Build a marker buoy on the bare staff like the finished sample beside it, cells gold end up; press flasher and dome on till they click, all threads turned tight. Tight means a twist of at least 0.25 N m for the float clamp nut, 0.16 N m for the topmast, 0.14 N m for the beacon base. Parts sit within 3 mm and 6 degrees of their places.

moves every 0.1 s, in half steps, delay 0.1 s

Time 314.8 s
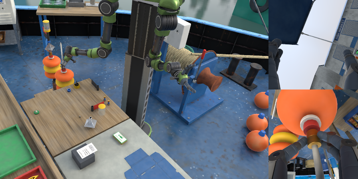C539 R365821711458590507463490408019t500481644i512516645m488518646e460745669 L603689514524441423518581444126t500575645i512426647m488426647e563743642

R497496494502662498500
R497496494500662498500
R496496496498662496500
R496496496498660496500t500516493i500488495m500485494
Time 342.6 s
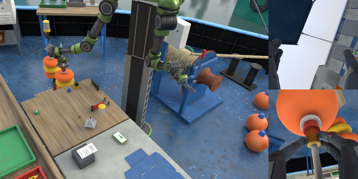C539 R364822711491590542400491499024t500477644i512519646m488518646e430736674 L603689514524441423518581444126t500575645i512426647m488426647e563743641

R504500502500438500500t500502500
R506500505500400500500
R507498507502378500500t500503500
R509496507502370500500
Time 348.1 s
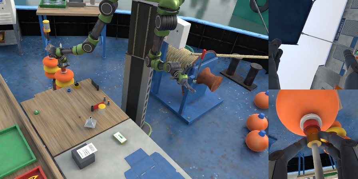C539 R364822712488590541401491489017t500482643i512518646m488514646e431737673 L603689514524441423518581444126t500575645i512426647m488426647e563743642

Rt500525488i500476489m500479490
R502498500500512500500
hold
hold
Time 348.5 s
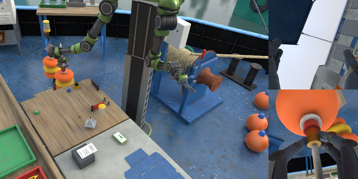C539 R364822712492590542400492498017t500481644i512518645m488513645e429736674 L603689514524441423518581444126t500575645i512426647m488426647e563743642

hold
Rt500520491i500482493m500484493
Rt500507498i500494498m500494498
Rt500499500i500501500m500501500
Rt500498500i500502500m500502500
Rt500497500i500503500m500503500
Rt500497500i500504500m500504500
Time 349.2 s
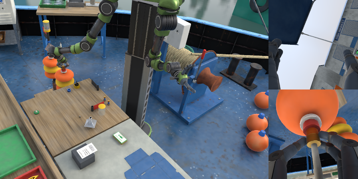C539 R364822712492590542400492500022t500478644i512520645m488516646e428735674 L603689514524441423518581444126t500575645i512426647m488426647e563743642

Rt500493500i500506500m500511500
Rt500493501i500505501m500511500
Rt500496501i500504501m500508501
Rt500499501
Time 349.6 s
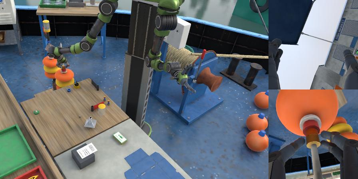C539 R364822711492590542400492500034t500473644i512525646m488524646e428735674 L603689514524441423518581444126t500575645i512426647m488426647e563743642

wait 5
R502500500
hold
hold
hold
R503494488
R502488474
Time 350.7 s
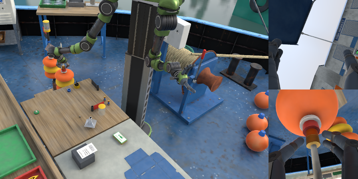C539 R364822711492590542400492500038t500472645i512526646m488528647e428735674 L603689514524441423518581444126t500575645i512426647m488426647e563743642

R503486464
R502484458
R502482458
R502482456m500499500
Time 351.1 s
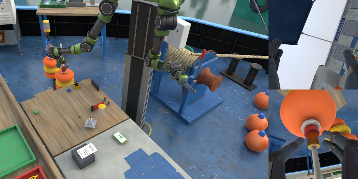C539 R364820705492590542400491500038t500472645i512526646m488528647e430736672 L603689514524441423518581444126t500575645i512426647m488426647e563743642

R502482456500496502500t500504499i500497500m500496499
R504482452499492506500t500501500i500500501m500499500
R507482438501476510500
R515480419501460514500i500501500
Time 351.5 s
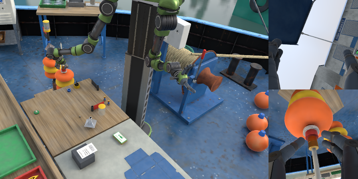C539 R364818698489590542401489496036t500473645i512526647m488526647e435739669 L603689514524441423518581444126t500575645i512426647m488426647e563743642

R526482392501442516500
R535484371499430516500
R545488353499422512500
R548492344497416508500
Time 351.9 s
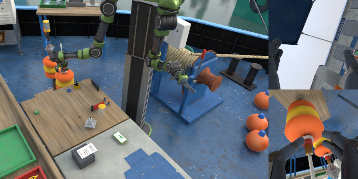C539 R367816683471589536407482469036t500473645i512526647m488526647e447743665 L603689514524442423518581444126t500575645i512426647m488426647e563743642

R552494340496414502500
R554494340494414497500
R558494342493414493500
R560494345491416487500
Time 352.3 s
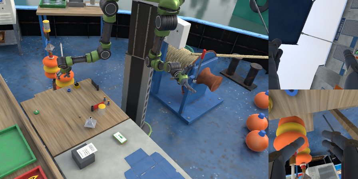C539 R375814655457589516433481428036t500473645i512526647m488526647e466746665 L603689514524442423518581444126t500575645i512426647m488426647e563743642

R561492349492416481500
R561490351492418477500
R559488351494418473500
R559488349496418472500
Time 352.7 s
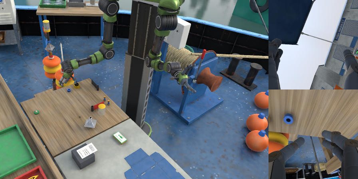C539 R384813634463593497463483409036t500473645i512526647m488526647e469746666 L603689514524442423518581444126t500575645i512426647m488426647e563743642

R558488346502418472500
R558488344508418473500
R558488340512418477500
R556486338516418479500
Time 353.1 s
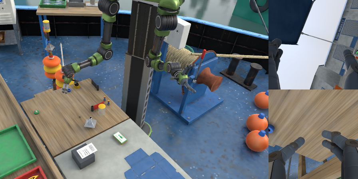C539 R394812607482598487508488401036t500473645i512526647m488526647e464745660 L603689514524442423518581444126t500575645i512426647m488426647e563743642

R558484338518418483500
R560480345519420486500
R561478359519428488500
R557478377517436489500
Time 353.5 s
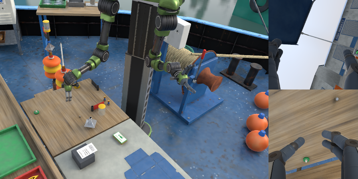C539 R402810586494599492544495410036t500473645i512526647m488526647e459743649 L603689514524442423518581444126t500575645i512426647m488426647e563743642

R549480398515448493500
R539484421512458495500
R526488450508472497500
hold
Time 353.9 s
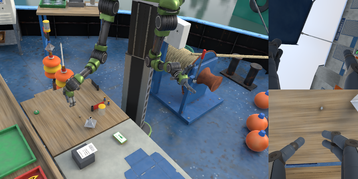C539 R410807569499600500568500427036t500473645i512526647m488526647e457739635 L603689513524442423518581444126t500575645i512426647m488426647e563743642

R507496491
hold
hold
hold
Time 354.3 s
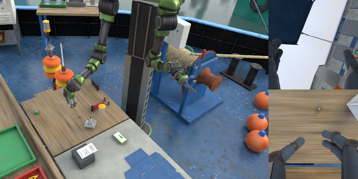C539 R411807568500600501570501429036t500473645i512526647m488526647e457739634 L603689514524442423518581444126t500575645i512426647m488426647e562743642

hold
hold
R500498502
R498498502
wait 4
B500507500
B500520500
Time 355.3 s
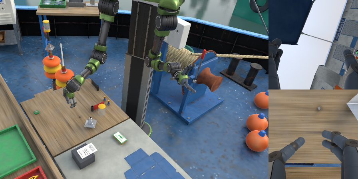C539 R411807568500600500570500429036t500473645i512526647m488526647e456739634 L603689514524442423518581444126t500575645i512426647m488426647e563743642

B501535500
B501547500
R514496495 B501555501
B501558501
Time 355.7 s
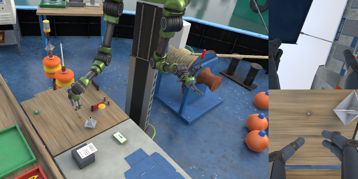C539 R424807561500600500570500429036t500473645i512526647m488526647e468739628 L616689507524441423518581444126t500575645i512426647m488426647e574743636

B501556501
B501550500
B501540500
B500527500
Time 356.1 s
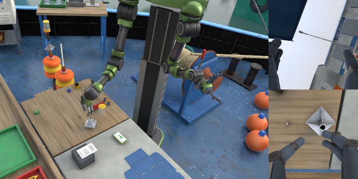C539 R446807550499600501570501429036t500473645i512526647m488526647e489739618 L639690496525442423517581445126t500575645i512426647m488426647e595743626

B500512500
hold
hold
hold
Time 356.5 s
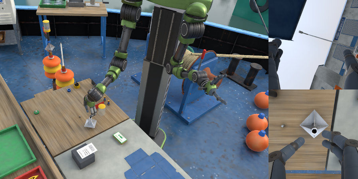C539 R450807548500600501570501429036t500473645i512526647m488526647e495739615 L642689495524442423518581444126t500575645i512426647m488426647e601742623

hold
hold
hold
hold
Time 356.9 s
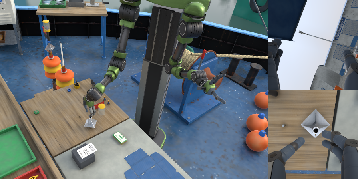C539 R449807548500600501570501429036t500473645i512526647m488526647e495739615 L642689494525442423518581444126t500575645i512426647m488426647e601743623

hold
hold
R500512504
R504526502
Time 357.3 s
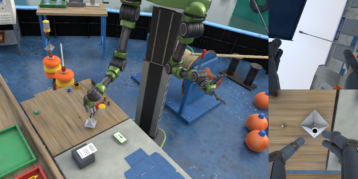C539 R449807549500600500570500429036t500473645i512526647m488526647e495739614 L642689495525442423518581444126t500575645i512426647m488426647e601743623

R506536503
R506542501
R506542503498500500500
R504540502
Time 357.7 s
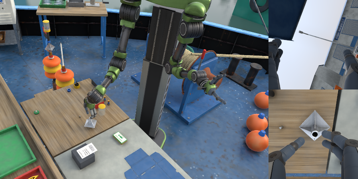C539 R450812549500600501570500429036t500473645i512526647m488526647e495738614 L642689495525442423518581444126t500575645i512426647m488426647e601743623

R502534502
R502528502
R500524502
R502520502
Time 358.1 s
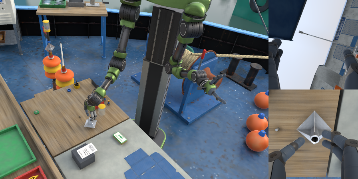C539 R450818549500600500570500429036t500473645i512526647m488526647e494738613 L642689495525442423518581444126t500575645i512426647m488426647e601743623

hold
hold
hold
R500500502t500504500i500496500m500495500
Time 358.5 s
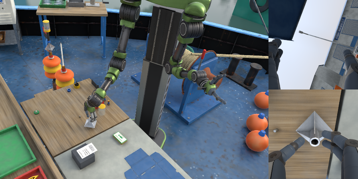C539 R450820549500600500570500429036t500473645i512526647m488526647e494738612 L642689495525442423518581444126t500575645i512426647m488426647e601743623

Rt500505500i500495500
Rt500505500i500495500m500495500
Rt500505500i500495500m500494500
Rt500505500i500495500m500495500
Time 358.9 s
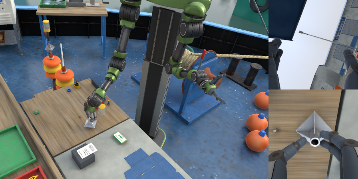C539 R450820549500600500570500429027t500478645i512522647m488521647e494738612 L642689495525442423518581444126t500575645i512426647m488426647e601743623

Rt500505500i500495500m500494500
Rt500505500i500495500m500494500
Rt500505500i500495500m500494500
Rt500505500i500495500m500494500
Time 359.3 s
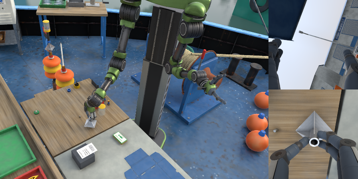C539 R450820549500600500570500429015t500483645i512516647m488515647e494738612 L642689495525442423518581444126t500575645i512426647m488426647e601743623

Rt500501500i500499500m500498500
Rt500506497i500495498m500494497
Rt500512494i500491496m500490495
Rt500516492i500488494m500488494
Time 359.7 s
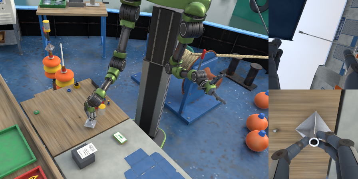C539 R450820549500600500570500429011t500486645i512514646m488513647e494738612 L642689495525442423518581444126t500575645i512426647m488426647e601743623

Ri500489495m500488495
Rt500514494i500489496
hold
hold
R502488502
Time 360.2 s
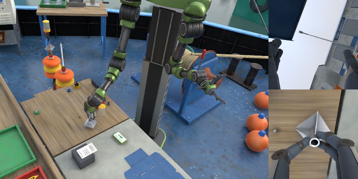C539 R450820549500600500570500429009t500487644i512513646m488512646e494738612 L642689495525442423518581444126t500575645i512426647m488426647e601743623

R502478502
R502470502
R500466502
R500464502
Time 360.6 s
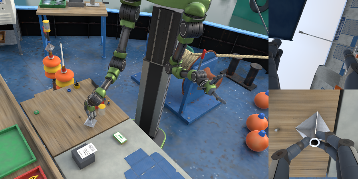C539 R450817549500600500570500429009t500487644i512513646m488512646e495738613 L642689495525442423518581444126t500575645i512426647m488426647e601743623

R500464502
R500462502
R498458504500498500500
R487448511500492500500
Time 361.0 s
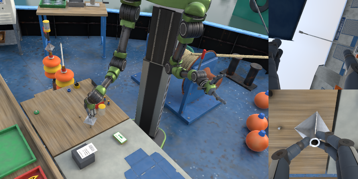C539 R450812549500600500570500429009t500487644i512513646m488513646e495739614 L642689495525442423518581444126t500575645i512426647m488426647e601743623

R474436524500488500500
R448426546500484500500
R424420564500482500500
R403418580502482500500
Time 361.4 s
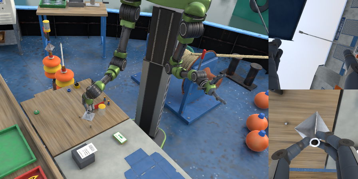C539 R446802552500600499574499433009t500487644i512513646m488513646e495740618 L642689494525442423518581444126t500575645i512426647m488426647e601743623

R390416587502482500500
R386416590502484500500
R386418588500486502500
R396424581500488502500
